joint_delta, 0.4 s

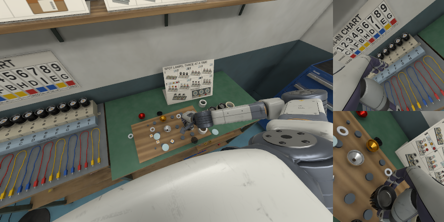R joints 43 71 -88 130 14 -63 70, 374 -277 120, -8 -16 -98, 99 14 -10, 50, tips 14 13 124, 24 78 125, 6 78 125, -10 43 56, -22 42 51. L joints -13 64 43 122 71 -90 13, 412 469 400, 0 0 -100, -100 0 0, 96, tips 15 12 123, 21 -106 124, 4 -106 125, -13 -107 122, -28 -104 102. Torso joints 845. Base. Head -22 55. Camera 117 -27 746, 53 -21 -82, -37 -93 0

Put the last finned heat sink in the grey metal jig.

R482620543447533590586486t501523496i499489498m500488497r500500500l500500500 L500501500500500500500500 B500500500 E500500
